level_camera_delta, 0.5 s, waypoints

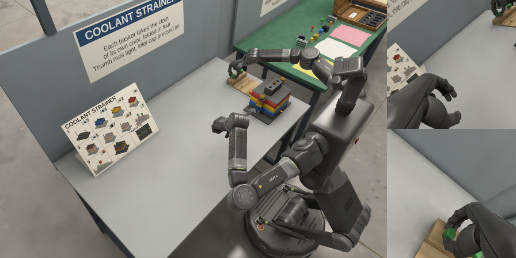R 264 1129 1451, 0 100 0, -73 0 68, 16, tips 15 31 124, 24 61 125, 6 62 125, -10 40 59, -21 40 54. L 147 1026 876, 7 100 6, 60 0 -80, 28, tips 15 -25 124, 24 -68 125, 6 -69 125, -10 -40 66, -22 -39 59. Base. Camera 1188, 0 75 66, 100 0 0

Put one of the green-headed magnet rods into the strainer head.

R500495500500500500485t501516495i499492498m499492497r500501498l500501498 L500500500500500500501t500500500i500501500m500501500r500500500l501500499
